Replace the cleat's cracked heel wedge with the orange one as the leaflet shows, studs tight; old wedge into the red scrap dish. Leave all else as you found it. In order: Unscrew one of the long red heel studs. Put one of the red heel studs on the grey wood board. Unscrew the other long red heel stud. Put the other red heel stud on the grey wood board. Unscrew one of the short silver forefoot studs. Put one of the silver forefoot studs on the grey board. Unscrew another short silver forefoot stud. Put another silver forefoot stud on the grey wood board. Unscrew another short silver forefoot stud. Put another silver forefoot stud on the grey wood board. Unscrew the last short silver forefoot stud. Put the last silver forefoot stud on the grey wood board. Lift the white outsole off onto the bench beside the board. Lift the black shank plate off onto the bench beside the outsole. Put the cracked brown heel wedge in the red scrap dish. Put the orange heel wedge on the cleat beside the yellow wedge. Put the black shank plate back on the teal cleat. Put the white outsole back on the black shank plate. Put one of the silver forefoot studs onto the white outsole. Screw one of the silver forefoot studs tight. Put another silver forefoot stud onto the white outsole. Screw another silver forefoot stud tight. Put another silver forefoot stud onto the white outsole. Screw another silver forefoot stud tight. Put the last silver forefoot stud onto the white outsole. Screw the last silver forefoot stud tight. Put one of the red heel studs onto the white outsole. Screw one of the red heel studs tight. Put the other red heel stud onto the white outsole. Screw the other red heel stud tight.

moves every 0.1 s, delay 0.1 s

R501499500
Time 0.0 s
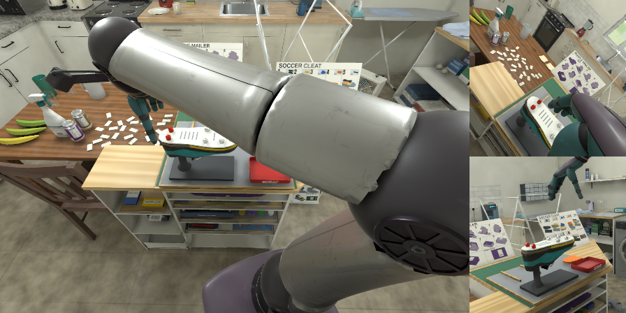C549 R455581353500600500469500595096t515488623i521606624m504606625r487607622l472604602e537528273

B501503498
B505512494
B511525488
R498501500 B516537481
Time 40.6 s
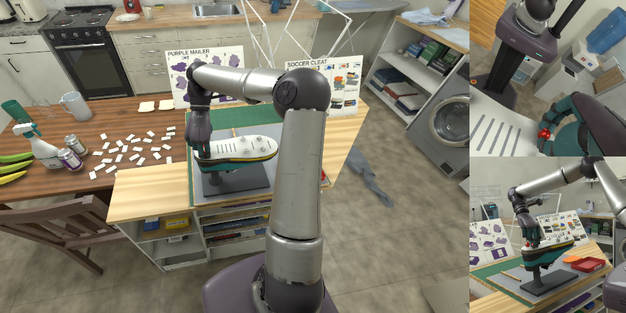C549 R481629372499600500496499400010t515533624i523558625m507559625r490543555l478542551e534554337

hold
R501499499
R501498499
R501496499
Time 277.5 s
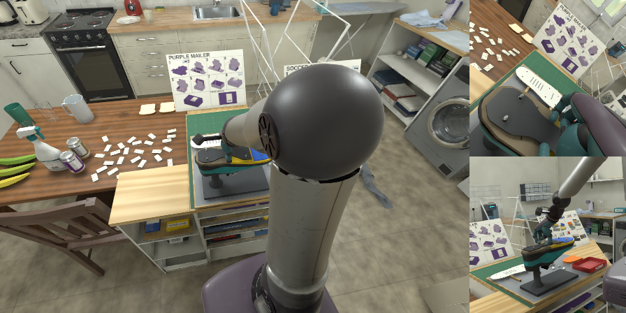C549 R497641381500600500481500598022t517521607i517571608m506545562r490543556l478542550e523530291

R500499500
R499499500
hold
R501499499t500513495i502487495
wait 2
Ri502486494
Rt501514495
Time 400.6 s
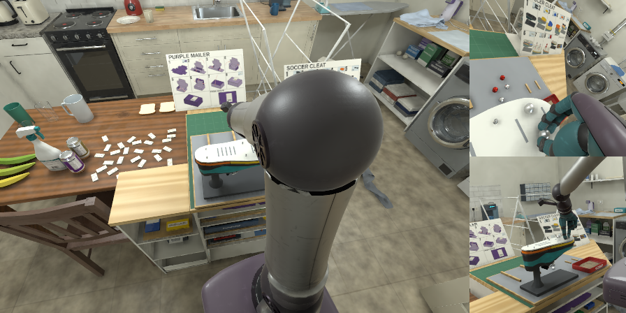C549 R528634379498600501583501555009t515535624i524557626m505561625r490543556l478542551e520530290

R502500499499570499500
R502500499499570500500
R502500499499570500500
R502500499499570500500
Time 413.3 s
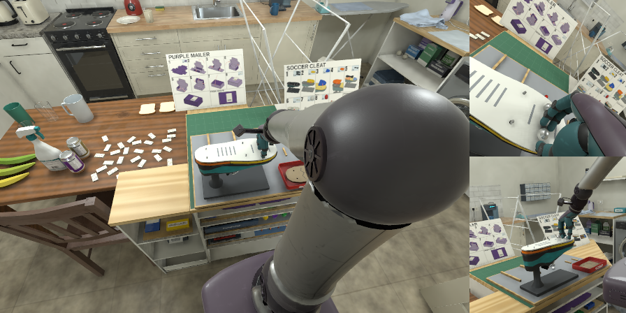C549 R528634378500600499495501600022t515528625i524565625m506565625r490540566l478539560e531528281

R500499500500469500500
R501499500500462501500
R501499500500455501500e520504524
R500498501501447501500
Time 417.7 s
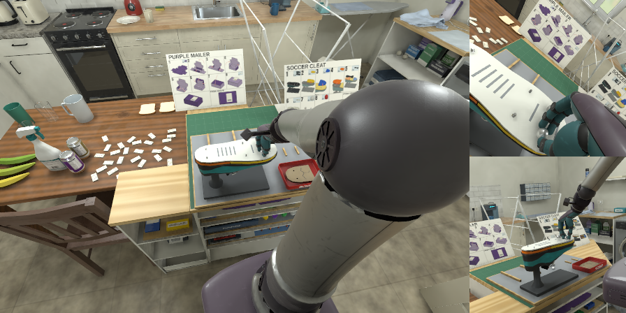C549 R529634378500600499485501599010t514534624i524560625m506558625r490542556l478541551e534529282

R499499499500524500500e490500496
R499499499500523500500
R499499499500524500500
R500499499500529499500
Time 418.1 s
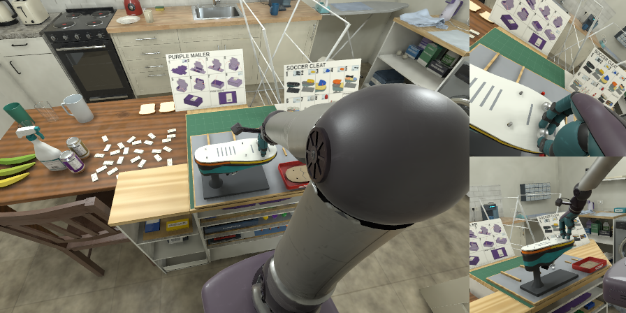C549 R529634378499600499511501599010t514534624i524560625m506559625r490542556l478541551e531528280

R500499499501533499500
R500499500501536499500e488501510
R500499500501540499500
R500499500501549499500
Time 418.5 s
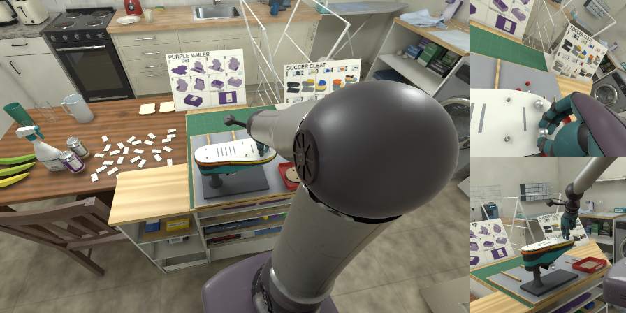C549 R529634378499600499545501589010t514535624i524560625m506559625r490542556l478541551e529529282

R500499500500559499500
R500499500500567499500
R500499500500570499500
R500499500500571499500
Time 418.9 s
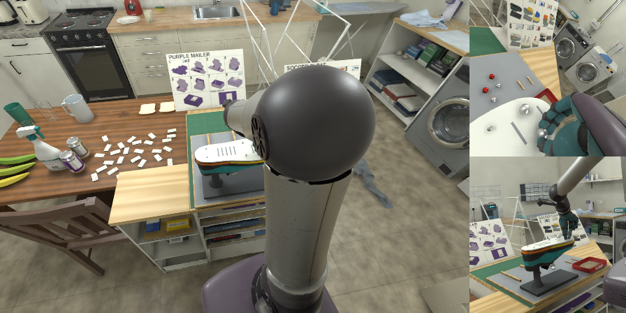C549 R529634378499600500590501543010t515534624i524560625m506558625r490542556l478541551e521530291

R500499500499571499500
R500499499499570500500
R501499499499570500500t504512497i499493498r500501499
R501499499499570500500
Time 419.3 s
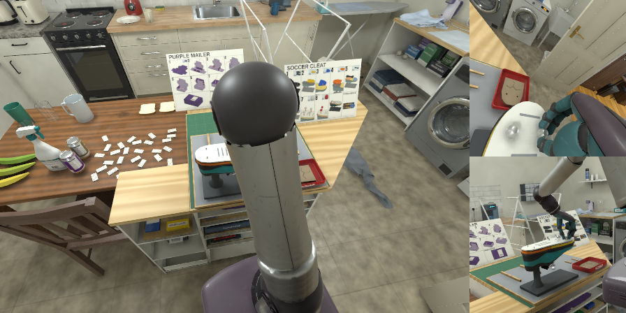C549 R529634378500600501594500466010t514534624i524560625m506558625r490542556l478541551e511537306

R501499499499564500500
R501499500499545501500
hold
R501499499
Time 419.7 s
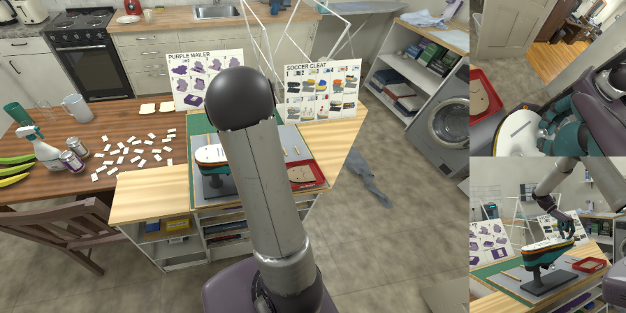C549 R528634378501600500555500417010t515534625i524559625m506558625r490543556l478541551e507544319

hold
hold
R501498499i498494498m500497499
R502497499500499500500t501505498i499497499m500499499
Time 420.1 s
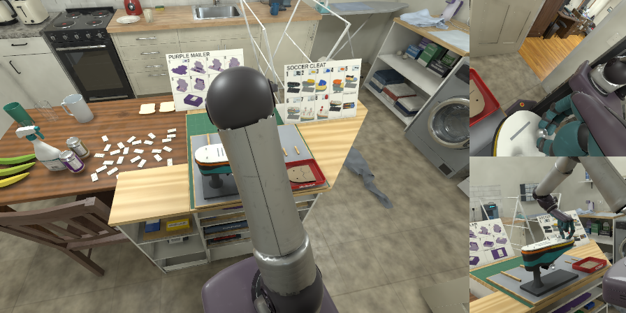C549 R528634378500600500551500414010t515534625i524559625m506557625r490543556l478541551e507545320

R502497499500494500500t500499500i500501500m500501500
R502498499500486500500t500497500i500502500m500502500
R501499499500469500500t500496500i500505500m500505500
R501500499500451500500t500495500i500505500m500506500r500498502l500499502
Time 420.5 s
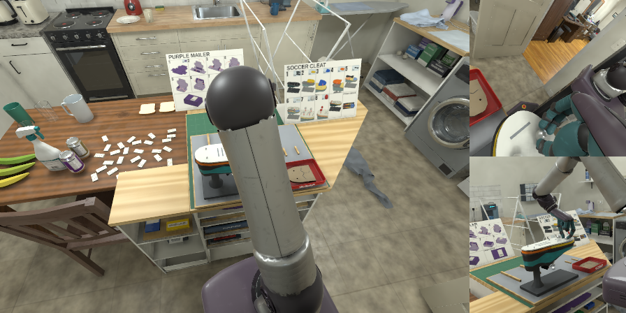C549 R529633378500600500559500419014t515531625i524561625m506559625r490543556l478541551e507545319

R500500499500438500500t500497500r500498506l500499503e511477462
R500499499500432500500t500499500r500499504l501497504
R500499500500429500500r500500503l501499505
R500499500500429499500r500500505
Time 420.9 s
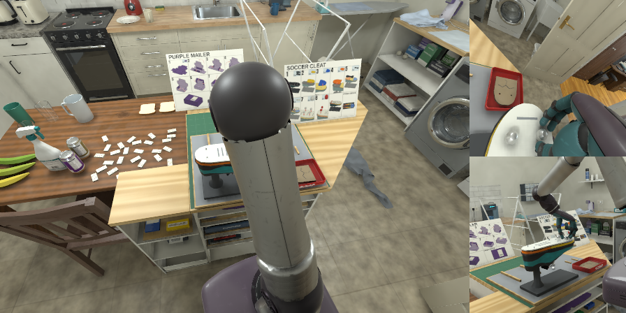C549 R529633378499600500596501473022t515528625i524565625m506564625r490541560l478539555e510538309

R500499499501429499500t500501500l500500503
R500499499501429500500r500500504
R499500498500429500500r500500502l500500502
R500500498500431500500
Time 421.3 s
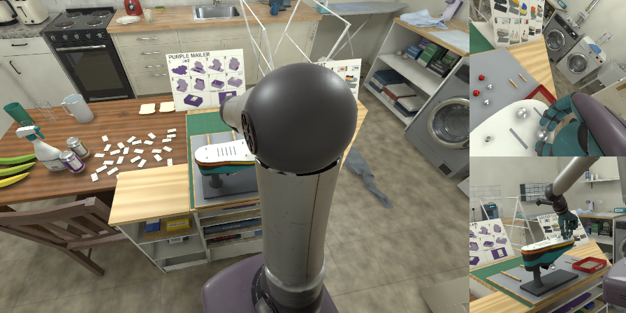C549 R529633378500600500587501550021t515529625i524565625m506564625r490541565l478539558e519531293

R500499498501442500500
R500499499501455500500
R500498499502465500500
R501499500501470500500
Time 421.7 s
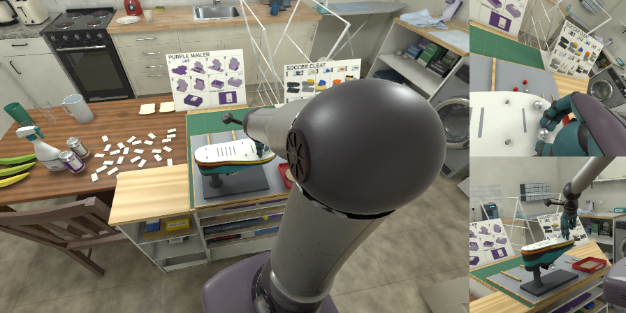C549 R528634378500600499541501591021t515529625i524565625m506564625r490540566l478539560e528529283

R501499499501472501500
R502499500501474500500
R502499500501475500500
R502499500501476500500
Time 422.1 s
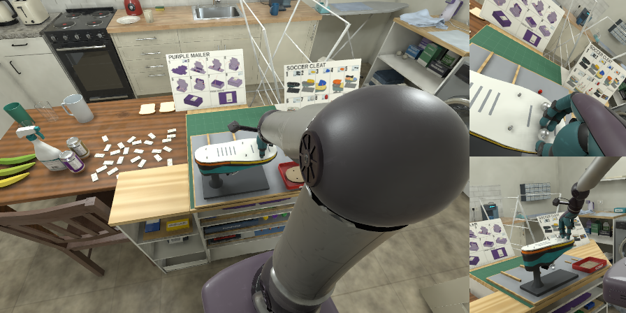C549 R528634378500600499511501599021t515529625i524565625m506564625r490540566l478539560e530528280

R501499500500476500500e508500504
R501499500500476500500
R501499500500475500500
R500499500501469501500e514501511
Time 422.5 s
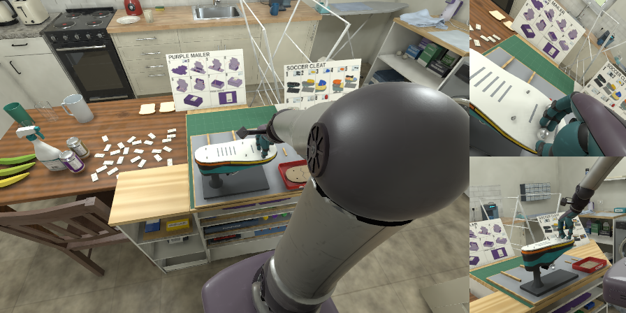C549 R529634378501600499485501599021t515529625i524565625m506564625r490540566l478539560e532528281

R500499500501462501500
R500499500501455501500
R501498501501446501500
R501498501501439501500e533511539
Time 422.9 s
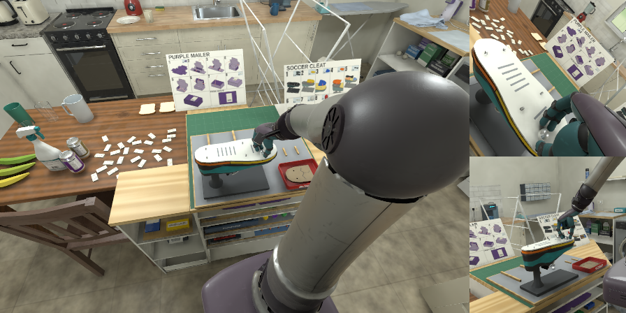C549 R528634378501600499446501584021t515529625i524565625m506564625r490540566l478539560e536529286

R501499500501433501500
R502499499500430501500
R502500499500429500500
R502500499499429500500
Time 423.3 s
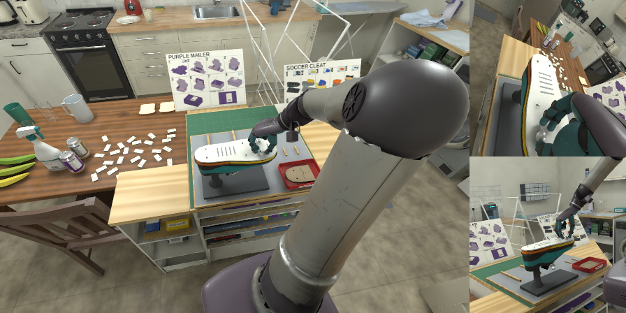C549 R528633378500600501403500525021t515529625i524565625m506564625r490540566l478539560e546533299

R502501499499429500500
R502501499499429499500
R502501499499430499500
R502501499499432499500
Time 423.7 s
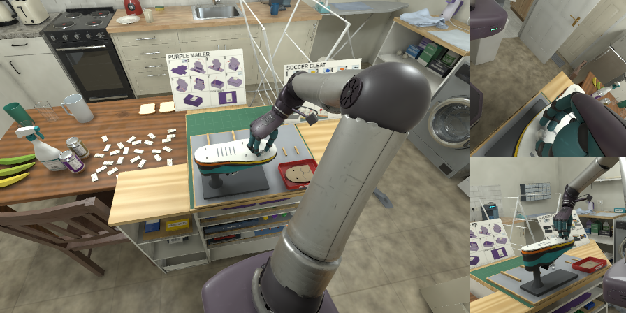C549 R528633378499600501414500449021t515529625i524565625m506565625r490540566l478539560e554541315

R501500499499449499500
hold
hold
R501500499500496499500
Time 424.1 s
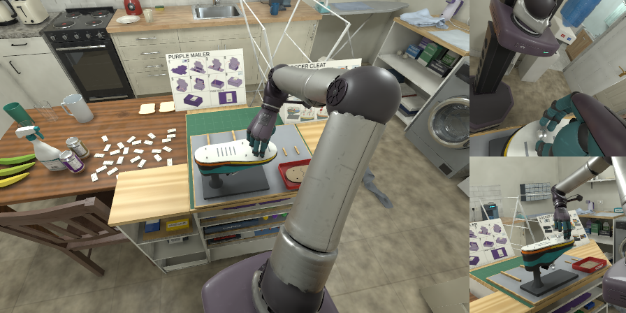C549 R528633378499600500452500412021t515529625i524565625m506565625r490540566l478539560e554547324

hold
R500500499
hold
Rt500507500i499495500m500496501
R500501499
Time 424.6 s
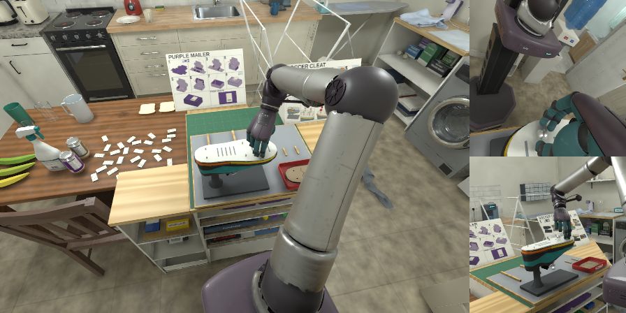C549 R528633378500600500453500412021t515529625i524565625m506564625r490540566l478539560e553547325

Rt500507499i500494500m500495500
R499501499t500501499i500494500m500494500
Ri500499500m500494500
R499500498500501500500t500506499i499498499m500499499
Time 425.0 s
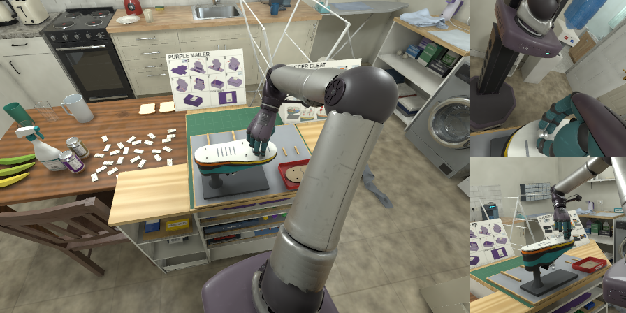C549 R528633378500600500453500412012t515532625i524559626m506559626r490540566l478539560e553548325

R500500499500504500500t501514497i499496498m500498498r500500498l501500498
R500500499500509500500t501518495i499493498m500496497r500500497
R500500498500521500500t501518494i499492497m499494497l501500497
R500500498500539500500r500500497
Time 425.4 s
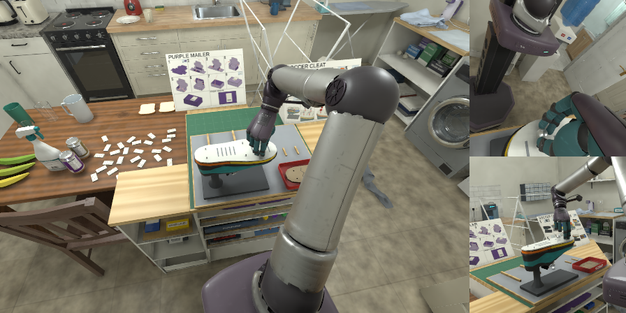C549 R528634378500600500448500414010t515534625i524559626m507558625r490540564l479539558e553547325

R500500498500555500500t502517494i498492497r500500497l501500497
R500500498500565500500
R500500498500569500500t505517494r500500497l500500498
R500501498500571500500l500500498
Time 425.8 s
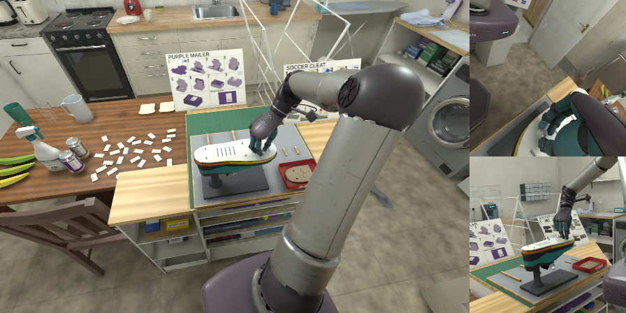C549 R528634378501600500410501457008t513535624i524559625m505558624r490540561l479539555e554543317

R500501498500572501500
R500501498501572501500r500501497l500501498
R500501498501572500500
R500501498500571500500
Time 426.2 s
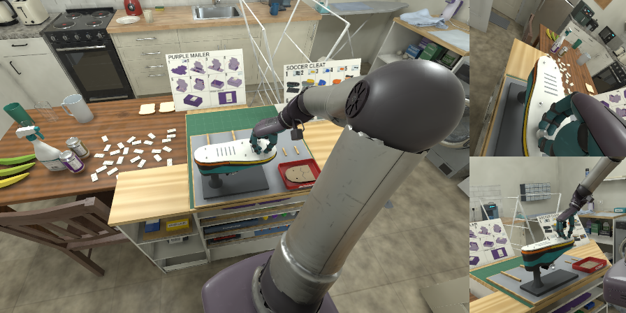C549 R528634378500600500406500534008t513535624i524558625m505557624r490541558l479540553e548534302

R500501498500566500500t506517494r500501499l500501499
R500501499501556501500
R500501499501546500500
R500501498501539500500i498492497r499501499l500501499
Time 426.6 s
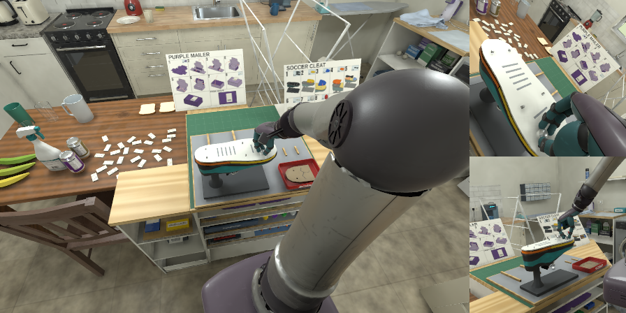C549 R529634378500600499451501587008t513535624i524559625m505558624r490542557l478541551e538529288

R500501499500535500500
R499501499501530500500
R499501499501526500500
R499501499501524500500e490499495
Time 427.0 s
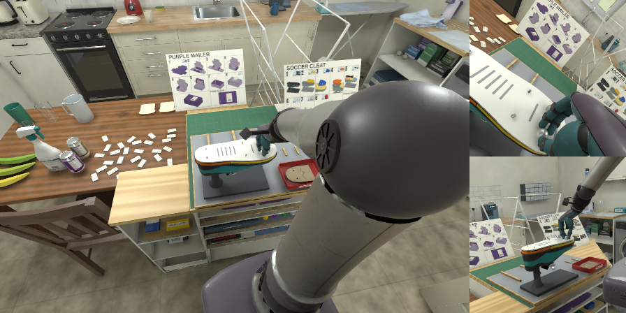C549 R529634378500600499487501599008t514536624i524560625m505558625r490542556l478542551e534528282

R499501500500524500500t505515495i498490496r500501500
R499501500500524500500
R499501500500526500500
R500501499501529500500
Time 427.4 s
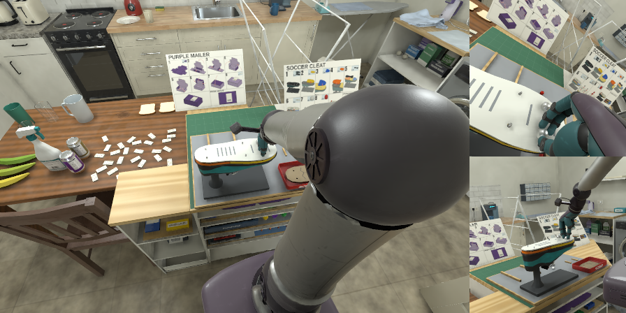C549 R528634378500600499512501599008t514536624i524560625m505558625r490543556l478542551e531528280

R500501500501533500500e490501507
R500501500501536499500
R500501500501542499500
R500501500500552499500
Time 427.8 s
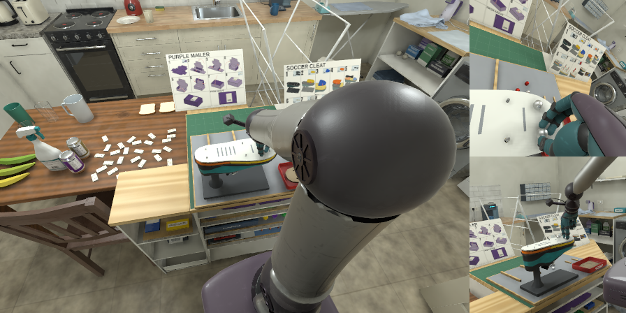C549 R528634378499600500547501588008t514536624i524560625m505558625r490543556l478542551e529529282

R500501500500562499500
R500501500500568499500
R500501500500570499500
R501501500500571499500
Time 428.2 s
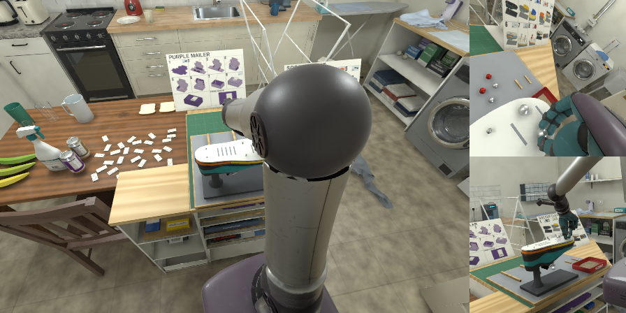C549 R528634378499600500592500540008t515536624i524560625m505558625r490543556l478542551e521530292

R501501499500571499500
R501502499500571500500t504511497i498493498m501498499
R501502499500571500500t504507498i499495499m501501500r500499502l501499502
R501502499499571500500
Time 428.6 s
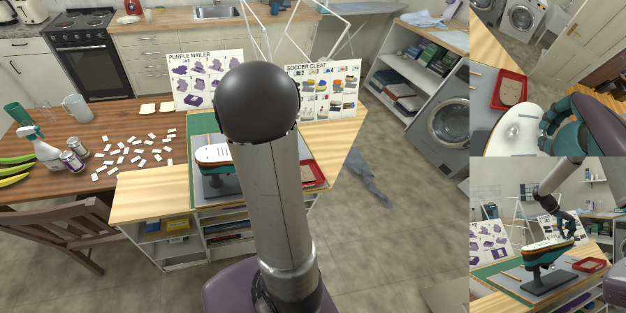C549 R528633378500600501593500463007t514536624i523559625m506557624r490543556l478542551e511537307

R501503499499561500500i499496499r500499503l501499503
R501503499499540501500
R501503499499520501500
Rm500499500r500499502l500499501
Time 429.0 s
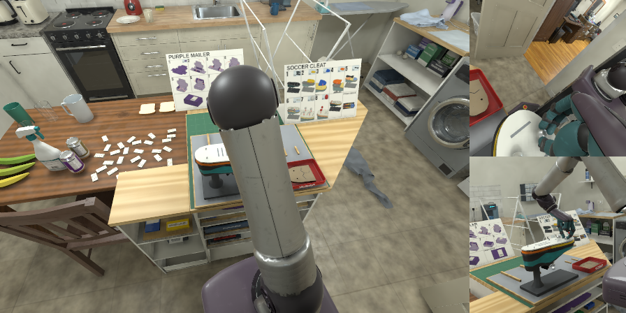C549 R528633378501600501555500416008t513535624i524558625m506558624r490542559l479541554e508544319

hold
hold
R501501498500501500500t504506499
R501499498t502502500i500499500
Rt500499500i500501500m500501500
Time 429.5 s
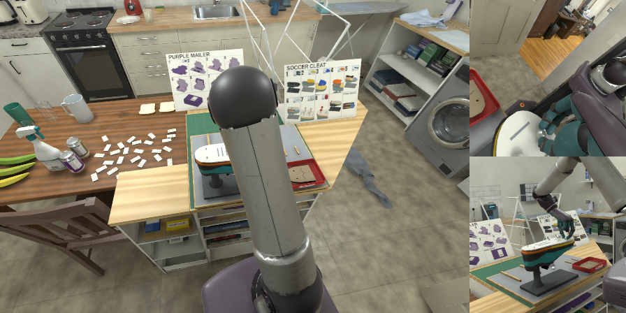C549 R528633378500600500552500414008t513535624i523559625m506558625r490541561l478540555e508545321

R501498499500500500500t500497500i500503500m500504500
R502491499500496500500t500495500i500505500m500506500r500500499
R502484500500489500500t501489500i500510500m500509500r500500502l500500502
R502479504500475500500t501491500i500508500m500508501
